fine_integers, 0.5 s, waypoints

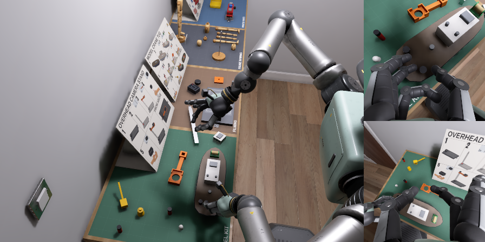R 573 -93 326, 65 30 -70, 42 -91 0, 24, tips 0 -22 144, 23 99 132, 0 20 146, -23 102 129. L 459 76 84, 42 -45 -79, -69 -72 5, 29, tips 0 24 145, 23 -35 146, 0 -23 146, -23 22 98. Base. Camera 491 733 1188, 11 -69 -72, -98 -17 1
57294,-9291,32564,-26914,-5974,-11262,2441,0,-2179,14442,2303,9921,13220,0,2031,14629,-2303,10240,12904,45852,7623,8369,25398,-9956,8481,2930,0,2377,14473,2303,-3480,14637,0,-2323,14641,-2303,2175,9757,0,0,0

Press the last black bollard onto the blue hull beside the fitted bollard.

57291,-9307,32566,-26910,-5970,-11257,2426,0,-2224,14483,2303,10261,12886,0,2042,14623,-2303,10183,12973,46328,8228,9847,25394,-9988,8605,2962,0,2421,14484,2303,-3533,14643,0,-2311,14647,-2303,2179,9737,-8,28,0
